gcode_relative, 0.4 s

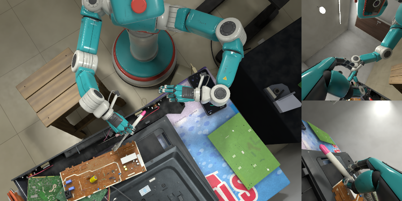R 511 68 98, 23 47 -85, 44 73 53, 8, tips 9 21 82, 16 39 83, 4 40 83, -6 28 39, -14 27 35. L 378 163 166, 10 -70 -71, -8 71 -70, 45, tips 10 -3 82, 16 -58 83, 4 -58 83, -7 -26 44, -14 -26 39. Camera 574 146 1061, -17 -3 -98, -19 98 0

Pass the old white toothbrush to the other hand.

T1 G91 G1 X-51.8 Y29.0 Z23.9 A7.0 B-4.5 C20.4 S0.0
T2 G91 G1 X-5.1 Y-7.8 Z5.2 A-0.3 B0.6 C-2.6 S44.9
